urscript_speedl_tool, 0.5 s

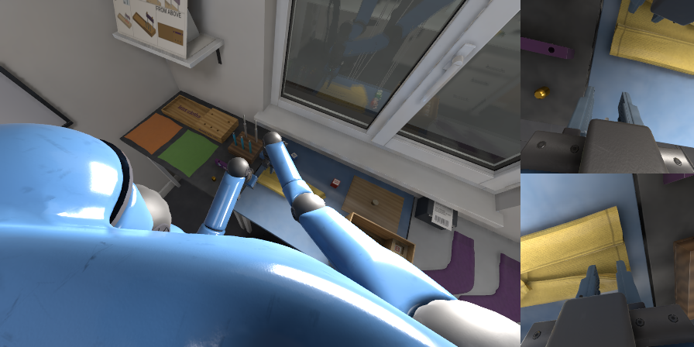R 46 779 452, -1 100 -1, -79 0 61, 27. L -51 740 349, 11 98 19, 88 -1 -48, 37. Base. Camera 838, 0 88 48, 100 0 0

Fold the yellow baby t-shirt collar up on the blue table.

speedl(in_tool([0.006, 0.029, 0.009, 0.00, -0.01, -0.12]), a=5) # right
rq_move(181) # right
speedl(in_tool([-0.008, 0.002, -0.003, -0.02, 0.04, 0.13]), a=5) # left
rq_move(156) # left
set_base([0.000, 0.000, 0.000])
